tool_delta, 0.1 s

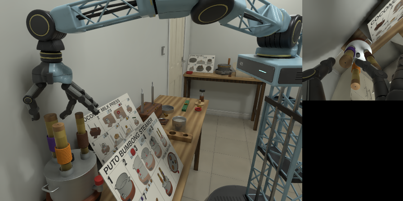R -322 252 582, -9 100 0, 95 9 31, 58, tips 0 -64 176, 30 126 156, 0 17 177, -30 126 156. Base. Camera 605, 0 34 94, 100 1 0

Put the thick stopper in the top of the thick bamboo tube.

R500500500500500500503t500501500i500500500m500503501r500500500 B500500500
